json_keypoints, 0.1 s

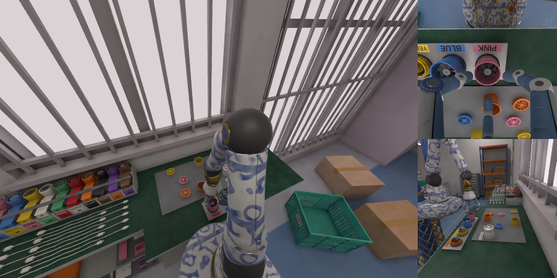R 345 -54 844, 0 0 -100, 50 86 0, 59, tips 0 -37 145, 32 20 145, -32 20 145. Base. Camera 16 116 1549, 70 -32 -63, -42 -91 0
{"arm": {"points": [345.2, -53.5, 964.4, 325.5, -87.7, 844.5, 365.2, -19.8, 844.4], "thumb": [0.0, -36.5, 144.6], "index": [32.4, 19.8, 144.9], "middle": [-31.7, 20.0, 145.2]}, "base": [0.0, 0.0, 0.000]}

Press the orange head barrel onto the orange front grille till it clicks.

{"arm": {"points": [390.5, -48.9, 963.7, 369.4, -84.8, 843.8, 411.2, -13.1, 843.7], "thumb": [0.0, -39.1, 146.1], "index": [34.0, 19.6, 145.9], "middle": [-34.6, 20.0, 146.2]}, "base": [0.2, 0.0, 0.000]}
